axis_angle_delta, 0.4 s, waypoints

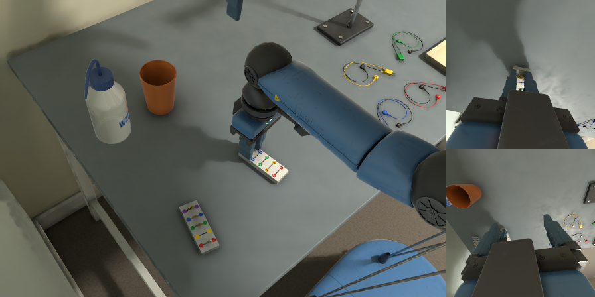R 657 45 223, 0 0 -100, 0 -100 0, 94. L 502 175 24, 0 0 -100, 9 -100 0, 20. Camera 228 581 707, 37 -43 -82, -69 -72 7

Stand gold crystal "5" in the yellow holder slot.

right position: 0.0 0.0 0.0
left position: 0.0 0.0 0.0; rotation: -0.13 -0.99 -0.11 0.1; gripper: 1.7
